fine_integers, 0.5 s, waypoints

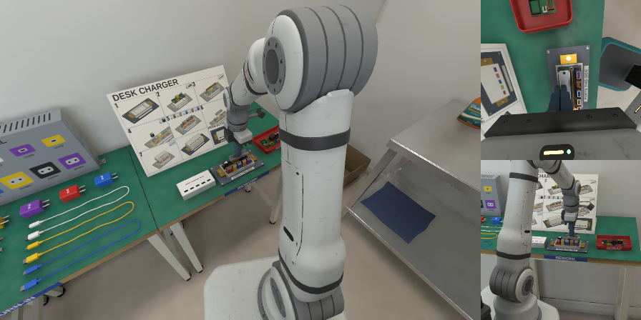R 520 64 861, 2 0 -100, -92 -39 -2, 1. Camera 2 137 1390, 66 -11 -74, -16 -99 0
52006,6438,86070,-26096,17281,-193,62

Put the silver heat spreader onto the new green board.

52082,6584,85575,-26094,17293,-207,22
